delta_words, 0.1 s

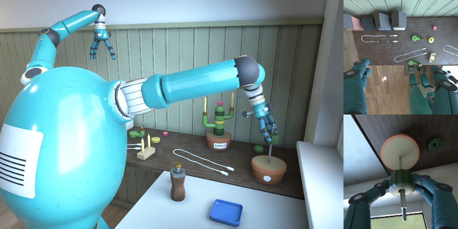R 404 388 933, 36 90 -23, 57 -2 82, 44, tips 0 -30 145, 12 30 146, -12 32 146. L -387 93 1398, 0 100 0, 90 0 -44, 126, tips 0 75 145, 12 -74 147, -12 -74 147. Base. Camera 1319, 0 30 95, 100 1 0

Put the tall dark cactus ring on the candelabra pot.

R down 27 near 1 tipaway 0 close 15t500528490i500478494m500476493 L right 0 B500500500
